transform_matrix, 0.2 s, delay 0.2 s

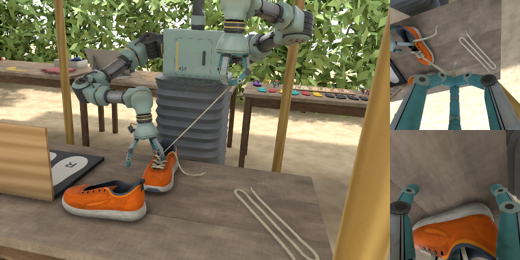R 407 -87 26, 8 15 -98, -55 83 8, 142, tips 0 -82 146, 71 41 146, -71 41 146. L 539 216 366, 0 0 -100, -25 97 0, 0, tips 0 6 134, 5 -4 133, -6 -5 134. Base. Camera 1478 313 535, -93 -19 -32, -22 97 5
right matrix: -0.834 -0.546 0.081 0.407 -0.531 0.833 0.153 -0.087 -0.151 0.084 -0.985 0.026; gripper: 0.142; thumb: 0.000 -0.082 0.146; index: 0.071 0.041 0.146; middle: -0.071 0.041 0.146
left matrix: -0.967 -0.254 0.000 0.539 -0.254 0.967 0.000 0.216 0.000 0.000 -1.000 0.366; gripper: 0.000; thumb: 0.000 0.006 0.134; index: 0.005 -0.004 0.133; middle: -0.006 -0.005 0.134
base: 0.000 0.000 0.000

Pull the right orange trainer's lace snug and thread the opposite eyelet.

right matrix: -0.835 -0.545 0.072 0.406 -0.533 0.835 0.137 -0.088 -0.135 0.076 -0.988 0.023; gripper: 0.133; middle: -0.066 0.038 0.149
left matrix: -0.967 -0.254 0.000 0.541 -0.254 0.967 0.001 0.222 0.000 0.001 -1.000 0.373; thumb: 0.000 0.000 0.129; index: -0.001 0.001 0.128; middle: 0.002 0.001 0.128
